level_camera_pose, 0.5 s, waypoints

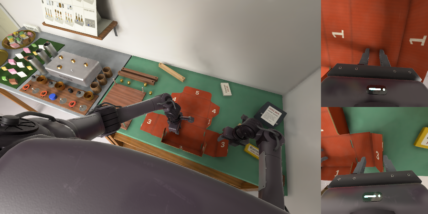R 343 763 240, -12 99 5, 93 13 -36, 51. L 105 825 331, 22 97 -8, -36 0 -93, 30. Base. Camera 841, 0 86 51, 100 0 0
R586691310488599505593513464051 L526706333522597492464500407030 B500500500

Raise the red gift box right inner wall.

R567695317469594512588533467050 L526709332522597491464500407030 B500501501
